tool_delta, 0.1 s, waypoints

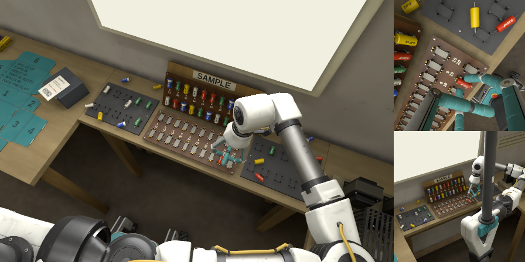R 82 821 345, -13 99 6, -40 0 -92, 46, tips 0 53 154, 15 8 200, -15 9 200. Base. Camera 873, -2 88 47, 100 2 0

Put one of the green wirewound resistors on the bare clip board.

R575449472499515499499t500500500i500500500m500500500 B500500500
